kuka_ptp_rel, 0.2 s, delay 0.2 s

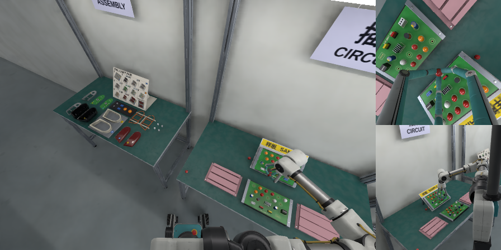R joints 88 96 -100 121 81 -77 43, 392 -536 882, 5 -2 -100, 96 -28 5, 13, tips 0 -11 198, 12 8 199, -11 7 199. Torso joints 364. Base. Camera 74 -12 1880, 59 1 -81, 0 -100 -1

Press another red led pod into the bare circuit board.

PTP_REL {A1 2.86, A2 4.77, A3 -5.77, A4 0.33, A5 -2.37, A6 1.94, A7 -0.70}
GRIP(42.5)
SET_thumb({thumb_x 0.0, thumb_y -1.1, thumb_z 1.0})
SET_middle({middle_x 1.0, middle_y -0.3, middle_z -0.5})
SET_torso({t1 6.4})
